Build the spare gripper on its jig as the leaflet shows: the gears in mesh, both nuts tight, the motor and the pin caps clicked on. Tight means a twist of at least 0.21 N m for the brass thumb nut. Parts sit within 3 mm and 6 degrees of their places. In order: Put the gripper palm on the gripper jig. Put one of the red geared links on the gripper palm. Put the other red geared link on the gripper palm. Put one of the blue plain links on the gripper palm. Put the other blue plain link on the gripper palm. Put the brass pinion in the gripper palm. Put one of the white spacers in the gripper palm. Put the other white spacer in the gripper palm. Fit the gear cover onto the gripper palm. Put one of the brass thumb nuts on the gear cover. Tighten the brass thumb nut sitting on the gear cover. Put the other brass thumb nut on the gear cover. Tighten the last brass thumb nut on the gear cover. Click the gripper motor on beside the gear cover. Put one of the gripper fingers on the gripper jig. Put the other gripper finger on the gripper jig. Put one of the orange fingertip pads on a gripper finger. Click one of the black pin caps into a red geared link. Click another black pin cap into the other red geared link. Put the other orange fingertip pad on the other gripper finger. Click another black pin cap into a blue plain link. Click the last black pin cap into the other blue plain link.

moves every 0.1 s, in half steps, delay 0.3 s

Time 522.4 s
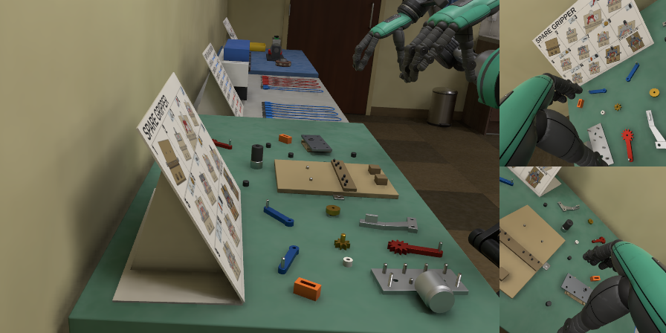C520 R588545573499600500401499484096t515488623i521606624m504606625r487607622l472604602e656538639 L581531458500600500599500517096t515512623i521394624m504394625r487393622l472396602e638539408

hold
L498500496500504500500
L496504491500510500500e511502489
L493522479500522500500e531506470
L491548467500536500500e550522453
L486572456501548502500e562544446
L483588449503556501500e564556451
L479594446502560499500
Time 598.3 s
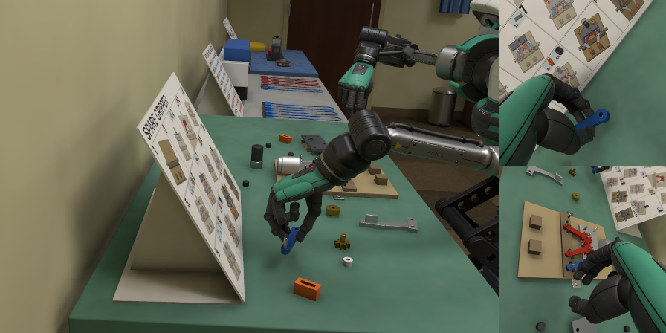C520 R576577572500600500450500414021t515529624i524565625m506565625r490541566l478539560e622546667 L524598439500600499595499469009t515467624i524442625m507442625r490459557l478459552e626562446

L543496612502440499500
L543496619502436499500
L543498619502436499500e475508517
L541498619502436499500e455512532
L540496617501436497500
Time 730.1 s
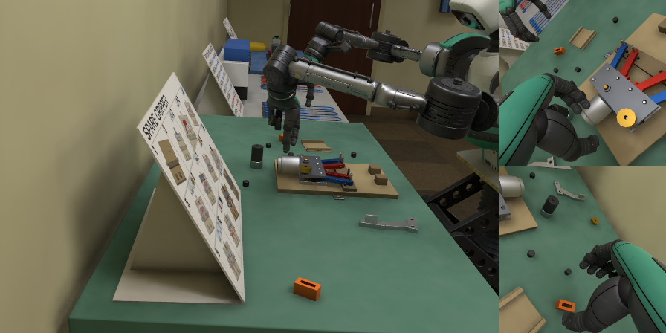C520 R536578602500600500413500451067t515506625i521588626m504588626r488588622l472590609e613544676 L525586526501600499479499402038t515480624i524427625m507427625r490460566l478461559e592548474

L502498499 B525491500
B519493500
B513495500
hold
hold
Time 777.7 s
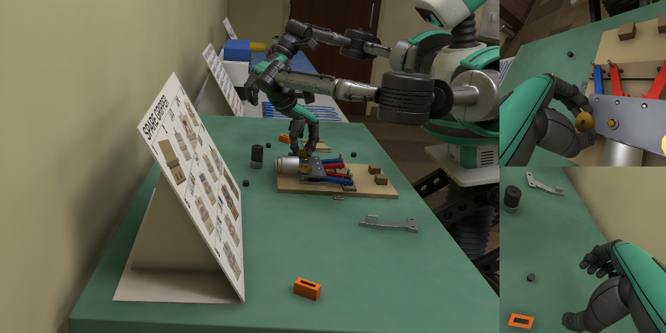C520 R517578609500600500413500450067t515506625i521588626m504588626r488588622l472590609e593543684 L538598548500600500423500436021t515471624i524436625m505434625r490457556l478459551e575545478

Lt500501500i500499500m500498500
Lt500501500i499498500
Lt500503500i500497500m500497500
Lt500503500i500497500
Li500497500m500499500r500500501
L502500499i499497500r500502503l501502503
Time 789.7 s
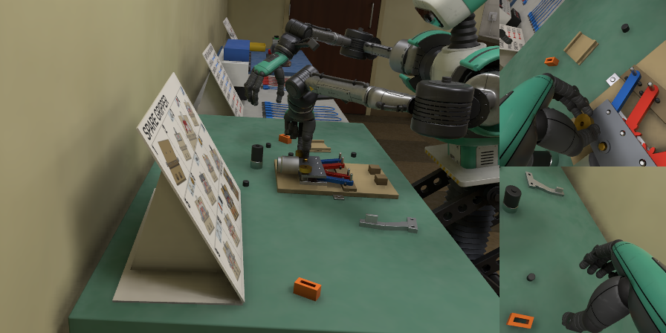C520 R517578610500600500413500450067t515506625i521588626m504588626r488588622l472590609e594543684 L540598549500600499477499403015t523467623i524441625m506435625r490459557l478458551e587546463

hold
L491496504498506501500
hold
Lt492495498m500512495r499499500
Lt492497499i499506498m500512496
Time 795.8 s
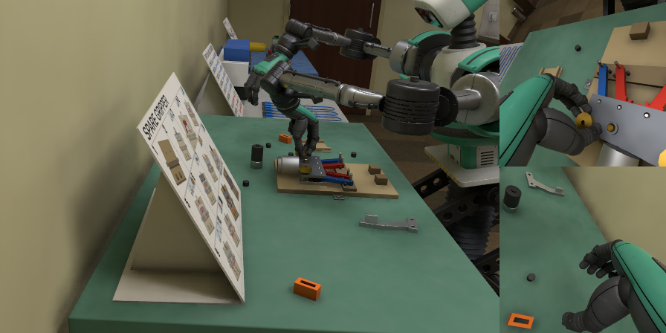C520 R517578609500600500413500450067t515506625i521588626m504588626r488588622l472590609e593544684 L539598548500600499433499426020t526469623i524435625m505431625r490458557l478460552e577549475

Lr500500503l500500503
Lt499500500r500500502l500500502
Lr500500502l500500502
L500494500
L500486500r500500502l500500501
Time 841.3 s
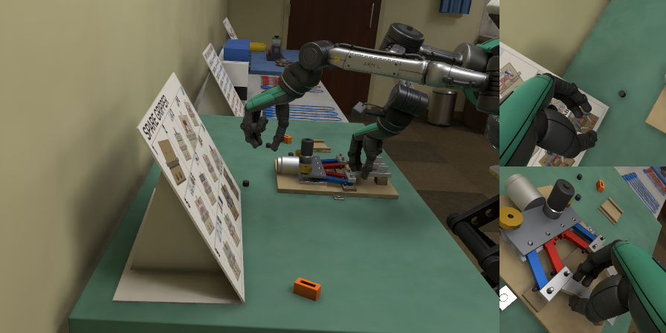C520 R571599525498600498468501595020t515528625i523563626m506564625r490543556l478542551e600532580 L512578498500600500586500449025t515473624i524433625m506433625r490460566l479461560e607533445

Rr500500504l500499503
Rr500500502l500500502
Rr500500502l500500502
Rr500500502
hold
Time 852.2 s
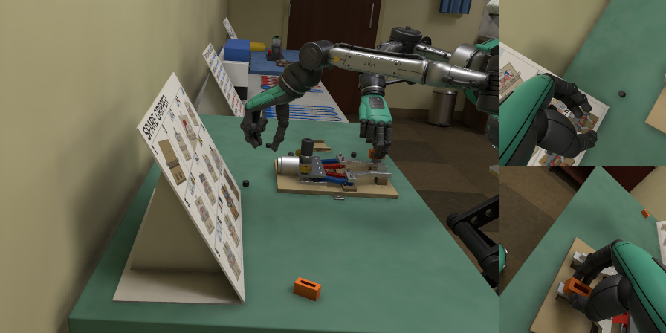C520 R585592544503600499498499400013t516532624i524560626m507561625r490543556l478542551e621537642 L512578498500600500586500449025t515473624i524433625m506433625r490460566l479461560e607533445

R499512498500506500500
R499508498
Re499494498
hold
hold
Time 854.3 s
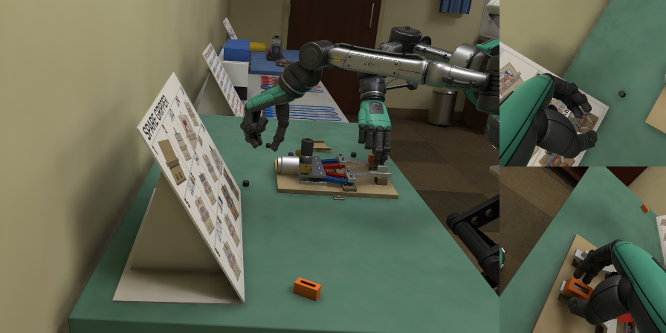C520 R585595543503600499494499400026t515526624i524567626m506567626r490540565l478540557e621537641 L512578498500600500586500449025t515473624i524433625m506433625r490460566l479461560e607533445

R502498499l501499501
R502494499
R500488500
R498474501500502500500
R493464505500508500500
R472468520501526502500
R444480537501544502500
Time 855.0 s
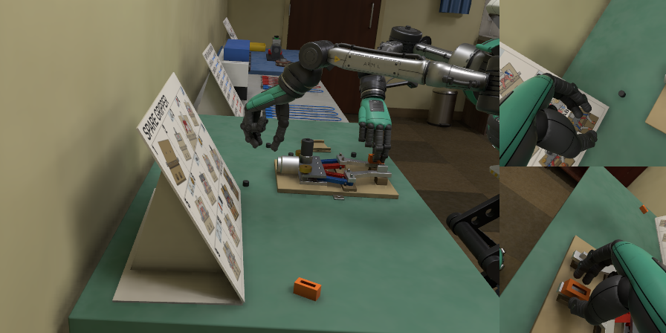C520 R585593543503600499494499400026t515526624i524567626m506567626r490540566l479539559e621537641 L512578498500600500586500449025t515473624i524433625m506433625r490460566l479461560e607533445

R423490549501556502500e521482515
R413496556501562502500
R411498557501566502500
R410500559503566501500
R410498559501566502500e500482494
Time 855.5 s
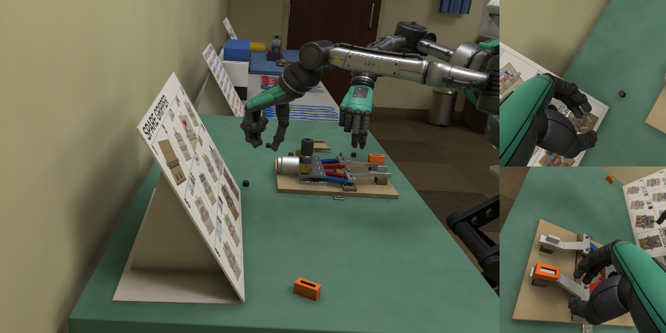C520 R572588552502600498462499408026t515526624i524567626m506567626r490540566l479539559e625534644 L512578498500600500586500449025t515473624i524433625m506433625r490460566l479461560e607533445

R409500557501566502500
R411504557502566504500
R418510554503562503500
R433522543501554502500
R452534531501546502500
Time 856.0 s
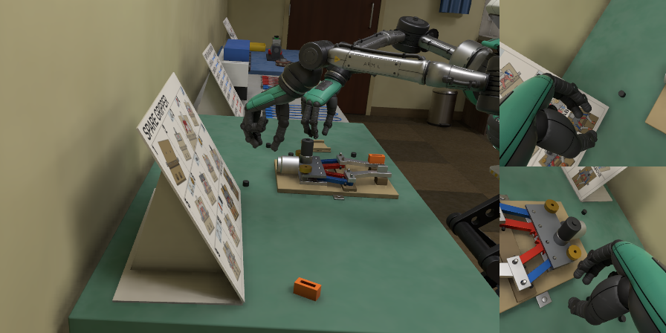C520 R548588567501600497416500445026t515526624i524567626m506567626r490540566l479539559e625530643 L512578498500600500586500449025t515473624i524433625m506433625r490460566l479461560e607533445

R474540515501532502500e482500482
R491536504503518501500
R500520500
R502508499501502502500
hold
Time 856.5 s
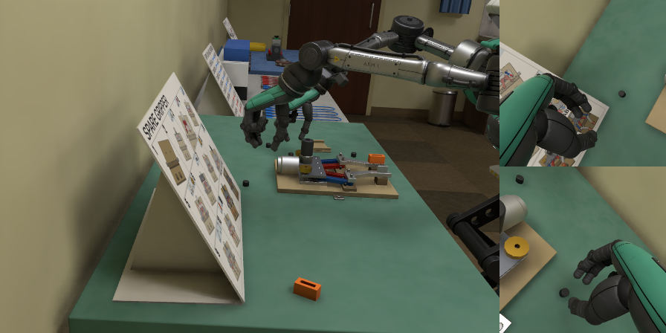C520 R535595575500600497402500483026t515526624i524567626m506567626r490540566l479539559e620530639 L512578498500600500586500449025t515473624i524433625m506433625r490460566l479461560e607533445

hold
R501512497
R501524497
R501534497499500498500
R499536498
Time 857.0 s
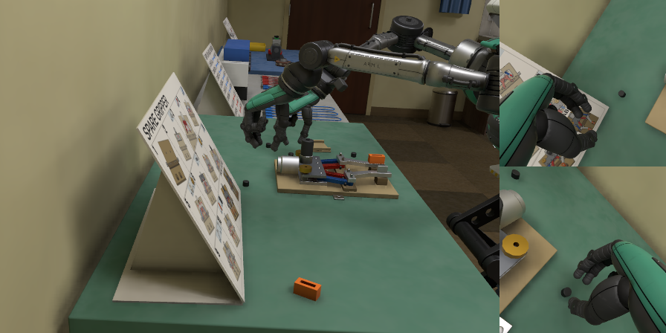C520 R535597575499600498401499484026t515526624i524567626m506567626r490540566l479539559e619530638 L512578498500600500586500449025t515473624i524433625m506433625r490460566l479461560e607533445

R500530500
R502520499
R502508499
hold
hold
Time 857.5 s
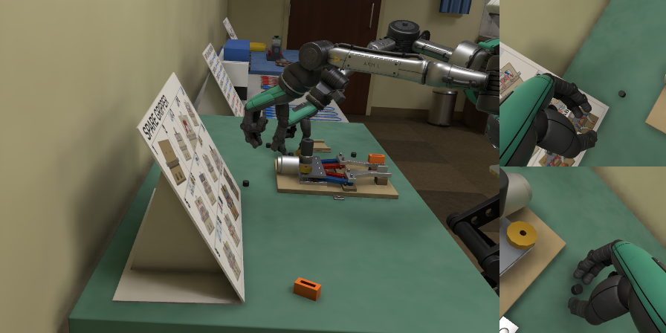C520 R535605575500600497401500485026t515526624i524567626m506567626r490540566l479539559e618533637 L512578498500600500586500449025t515473624i524433625m506433625r490460566l479461560e607533445

Rt500505500i499493500m500494500
hold
Rt500505500i500493500m500494500
Rt500505500i500493500m500494500
Rt500504500i500493500m500494500
Rt500505500i500493499m500494499
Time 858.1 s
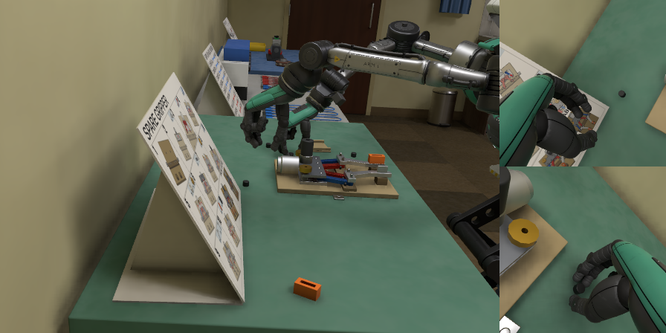C520 R535606574500600497401500485016t515530624i523561626m506562626r490540566l479539559e617534637 L512578498500600500586500449025t515473624i524433625m506433625r490460566l479461560e607533445

Rt500501499m500498499
Rt500506498m500497498r500500499
Rt501512496i499496498m500496497r500500497l500500498
Rt501515495i498495497m500494497l501500497
Rt501513496r500500497
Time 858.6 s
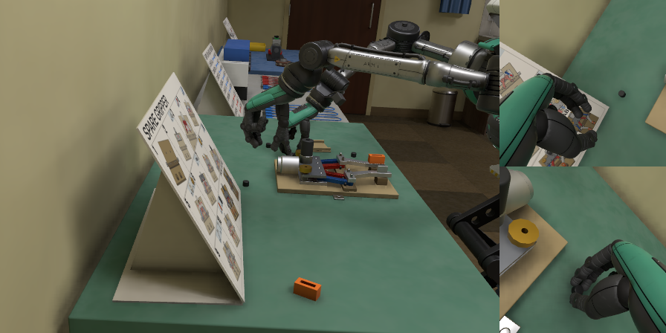C520 R535606574500600497401500485008t515533625i524554626m506557626r490540566l479539559e617534637 L512578498500600500586500449025t515473624i524433625m506433625r490460566l479461560e607533445

Ri498493498r500500497l501501497
Rr500500497
Rr500500497l500500498
Rr500500497l500500498
hold
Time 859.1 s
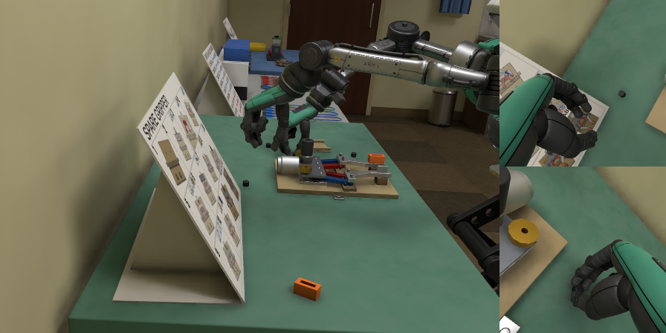C520 R535606574500600497401500485005t515535624i524555626m506556625r490540561l479540555e617534637 L512578498500600500586500449025t515473624i524433625m506433625r490460566l479461560e607533445

Rr500501498l500501498
hold
R500496500
R500492500t502512496r499501499l500501499
R500482500
R500472500e504484500
R500466500r500501499
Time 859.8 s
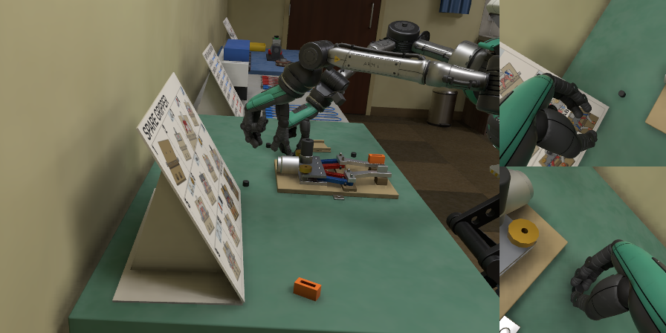C520 R535606574500600497401500485005t515535624i524554626m506556625r491541558l479541552e617534637 L512578498500600500586500449025t515473624i524433625m506433625r490460566l479461560e607533445

R502468499
R502476499
hold
hold
hold
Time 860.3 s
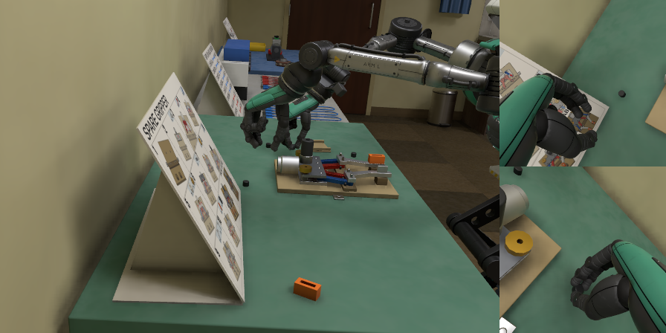C520 R535600574500600497401500484005t515535624i524554626m506556625r490542556l478542551e619531637 L512578498500600500586500449025t515473624i524433625m506433625r490460566l479461560e607533445

hold
R500478500
R503452497
R514428477
R529424451e502460484
R548442417e492458471
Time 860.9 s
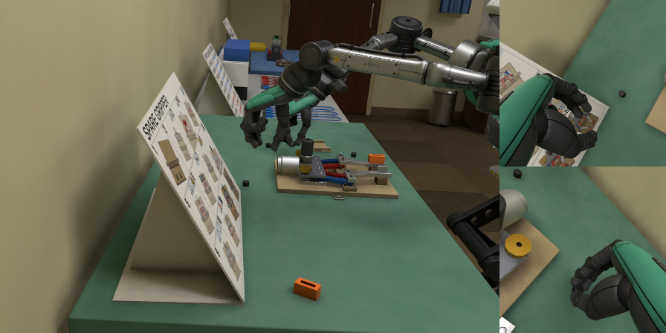C520 R535597574500600497401500484005t515535624i524554626m506556625r490542556l478542551e619530638 L512578498500600500586500449025t515473624i524433625m506433625r490460566l479461560e607533445

R562468394e481460456
R568490383502500499500
R567498381
R568504383
R566508388500500500500e469478420
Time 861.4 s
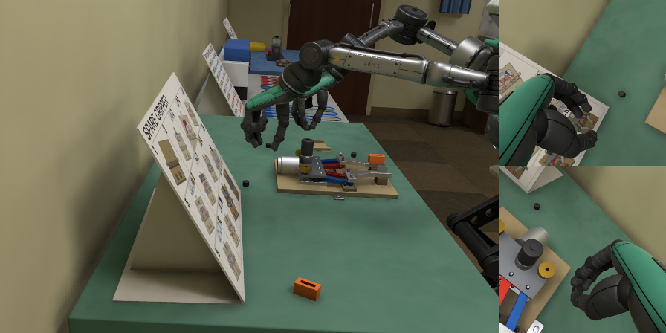C520 R545582559500600497401500484005t515535624i524554626m506556625r490542556l478542551e618521632 L513578498500600500586500449025t515473624i524433625m506433625r490460566l479461560e607533445

R557524407e474484426
R542540430
R523546462
R509542485
R501526497
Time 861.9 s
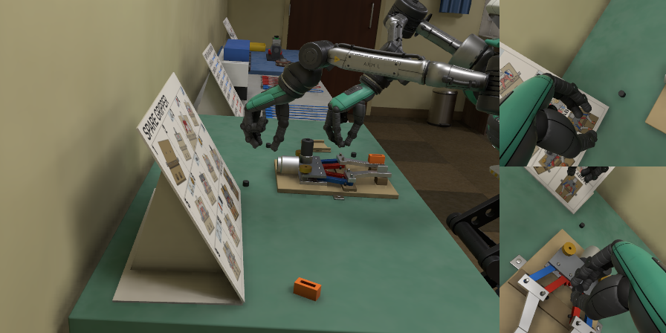C520 R561584530500600498401500484005t515535624i524554626m506556625r490542556l478542551e610516614 L512578498500600500586500449025t515473624i524433625m506433625r490460566l479461560e607533445

hold
hold
hold
R502502499501500502500
R502506499
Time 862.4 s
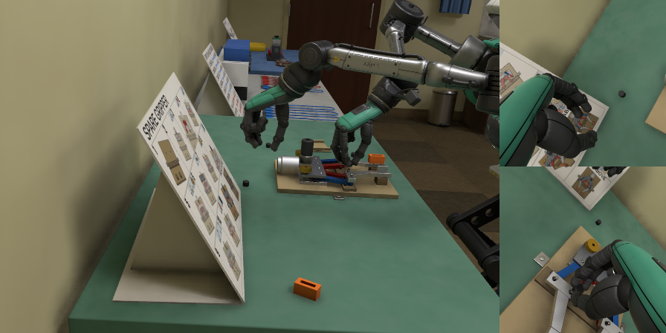C520 R564593524501600498401501484005t515535624i524554626m506556625r490542556l478542551e607519609 L512578498500600500586500449025t515473624i524433625m506433625r490460566l479461560e607533445

R502508499
R499506498
R501504497
R502504499
R504502500
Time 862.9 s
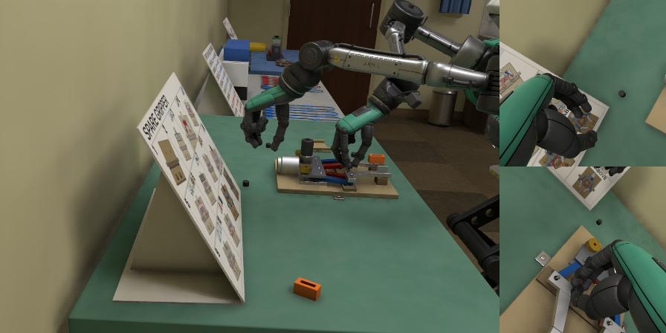C520 R565594524500600499401500484005t515535624i524554626m506556625r490542556l478542551e607519608 L512578498500600500586500449025t515473624i524433625m506433625r490460566l479461560e607533445

R503502503
R502502504
R499502503
R498502501
R497504499
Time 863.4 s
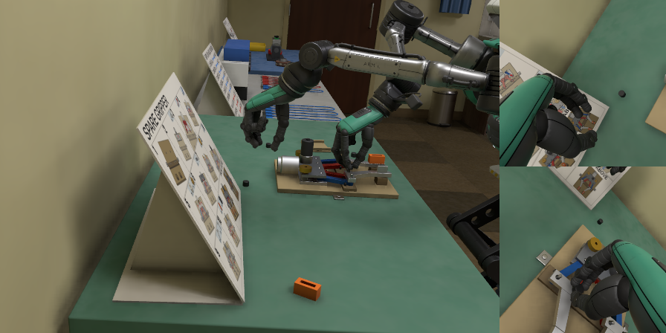C520 R565595524500600499401500484005t515535624i524554626m506556625r490542556l478542551e606519608 L512578498500600500586500449025t515473624i524433625m506433625r490460566l479461560e607533445

R497506499
R500510500
R503514501
R502510499
hold
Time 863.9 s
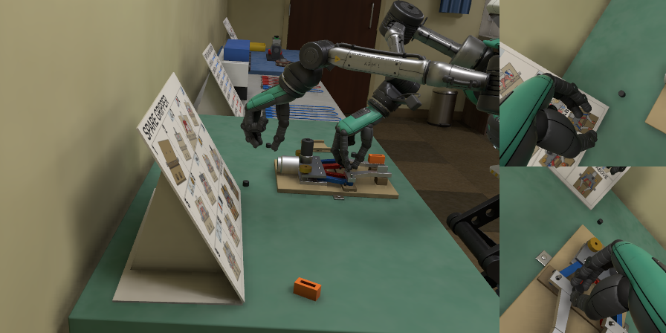C520 R564595524500600499401500485005t516535624i524554626m506556625r490542556l478542551e606520608 L513578498500600500586500449025t515473624i524433625m506433625r490460566l479461560e607533445

R502504499
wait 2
R502500499
R502496499e504490498
R502492499
R502490499
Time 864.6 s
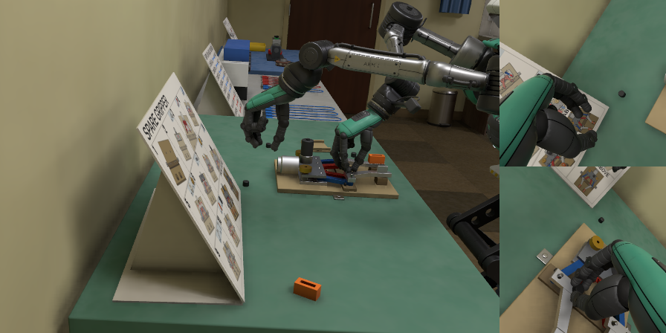C520 R564596524500600498401499485005t516535624i524554626m506556625r490542556l478542551e606520608 L513578498500600500586500449025t515473624i524433625m506433625r490460566l479461560e607533445

R502490499
L502498499
hold
hold
R503500497t501509498i499494498m499496499
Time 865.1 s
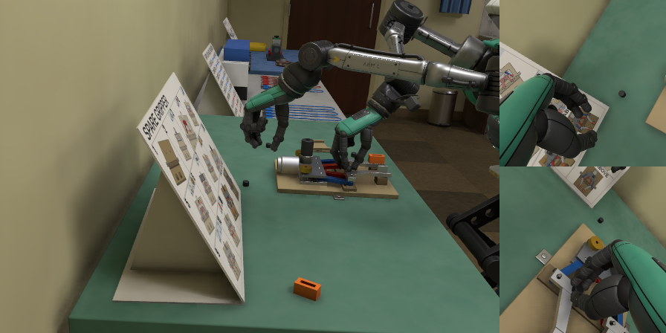C520 R564596524500600499401500485005t516535624i524554626m506557625r490542556l478542551e606519608 L512578498500600500586500449025t515473624i524433625m506433625r490460566l479461560e607533445

R504504498t500503499i500498499m500499499
R502504499t500499500i500501500m500501500
R500500500t500498500i499501500
R500494500t500498500i499502500m500502500
R502486499t500498500i500502500m500502500
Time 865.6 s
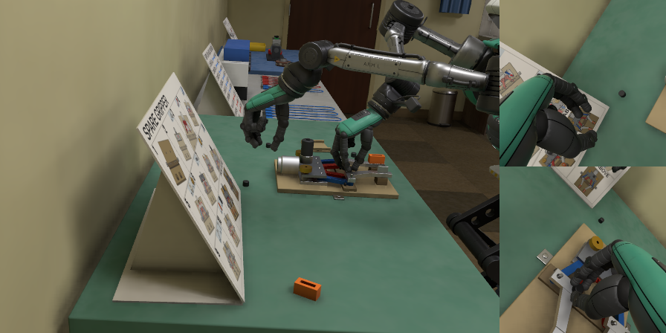C520 R565596524500600499401500484006t515535624i525555626m506558626r490542556l478542551e606519608 L512578498500600500586500449025t515473624i524433625m506433625r490460566l479461560e607533445

R502468499500498500500t500495500i500507500m500507500r500499501l500499501
R498452505500496500500i500508499r500497503l500498504
R482438529500490500500t500498500m500504499r500499506l500499503
R464436558500486500500r500499505l501499505e531488565
R446454588500482500500i500501500e536502580
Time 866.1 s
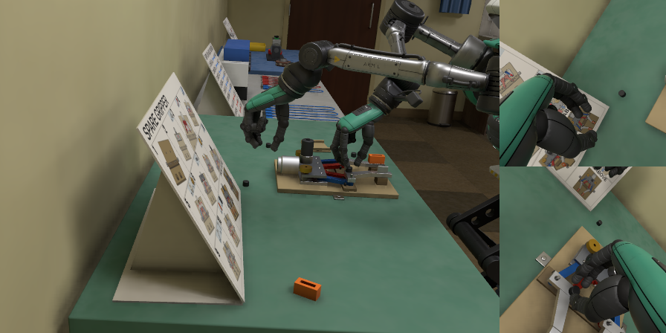C520 R565592524500600499401500483016t515530624i524560626m506563626r490541557l478541552e607518608 L512578497500600500586500449025t515473624i524433625m506433625r490460566l479461560e607533445

R434478608500480500500r500500502l501499504e536522587
R429494616499480498500r500500502l500500502e533534579
R428500617499480498500r500500502l500500502e532540571
R428500617500478500500r500500502e528538558
R429500616501478502500r500500502
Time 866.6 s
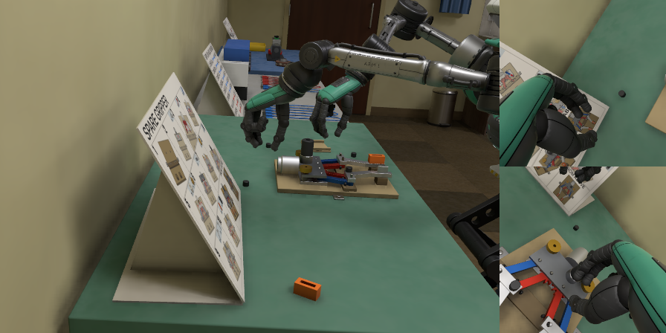C520 R552581544500600498405499469021t515529624i524565625m506565625r490540563l479539558e614518625 L513578498500600500586500449025t515473624i524433625m506433625r490460566l479461560e607533445

R429500616501480502500
R429500614500480500500
R430512614502478499500
R435528603502478499500e485538495
R454552576501482502500e484534494
